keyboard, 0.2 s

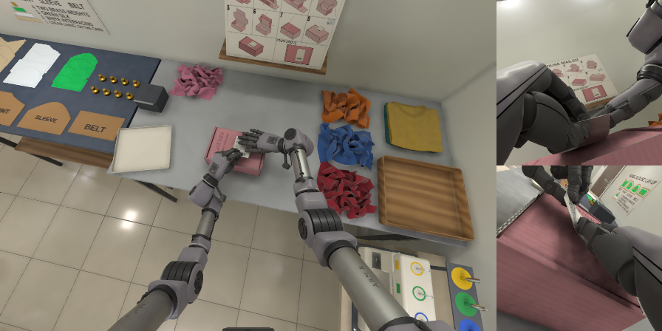R 47 813 382, -27 96 12, -88 -30 38, 29, tips 56 104 74, 30 143 97, 5 153 102, -20 145 98, -44 122 85. L -37 742 333, 66 40 63, -11 89 -45, 0, tips 15 -42 123, 21 -52 124, 5 -52 124, -12 -43 55, -28 -40 51. Base. Head 0 69. Camera 1654, 0 93 36, 100 0 0

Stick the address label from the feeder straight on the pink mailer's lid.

R> f7 x1
